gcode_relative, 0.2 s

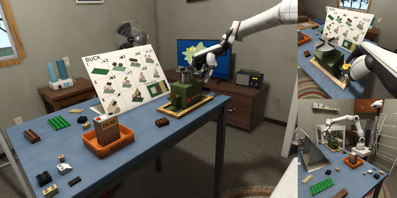R 615 -102 97, -12 47 -87, 96 27 2, 17, tips 21 40 177, 21 94 178, 9 62 104, -14 58 91, -30 56 82. Base. Camera 70 690 398, 71 -60 -37, -67 -74 -9

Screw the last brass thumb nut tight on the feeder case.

G91 G1 X1.3 Y0.5 Z-0.4 A-0.5 B-0.1 C16.2 S16.8
M100 (middle) 0.1 -0.4 1.0
M100 (ring) 0.0 0.0 0.9
M100 (little) -0.2 0.1 1.2
